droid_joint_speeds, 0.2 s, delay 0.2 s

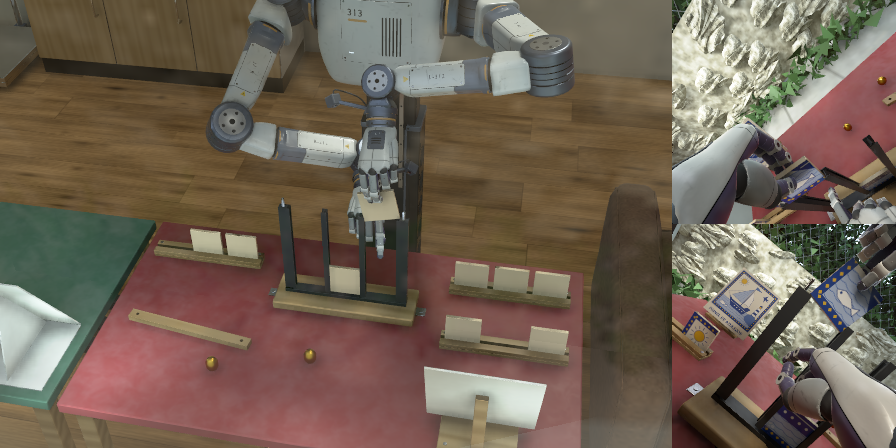R joints 60 14 -115 110 -15 -91 108, 452 53 131, 49 9 -87, 85 16 50, 0, tips 33 78 95, 29 110 121, 5 41 64, -10 37 59, -22 37 54. L joints 100 30 -103 121 54 -87 93, 501 67 323, 4 12 -99, -100 1 -4, 3, tips 16 -38 124, 23 -57 126, 6 -55 125, -10 -43 56, -22 -41 51. Torso joints 823. Base. Camera 1880 337 1419, -74 -19 -64, -22 97 -4

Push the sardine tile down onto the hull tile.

[0.00, 0.01, 0.00, 0.00, 0.00, 0.01, 0.00, 1.00, 0.000, 0.000, 0.000, 0.000, 0.000, 0.000, 0.000, 0.000, 0.000, 0.000, 0.000, 0.000, 0.000, 0.000, 0.000, 0.00, 0.01, 0.00, 0.02, -0.02, 0.01, 0.01, 1.00, 0.000, 0.000, 0.000, 0.000, 0.000, 0.000, 0.000, 0.000, 0.000, 0.000, 0.000, 0.000, 0.000, 0.000, 0.000, 0.000, 0.000, 0.000, 0.00]
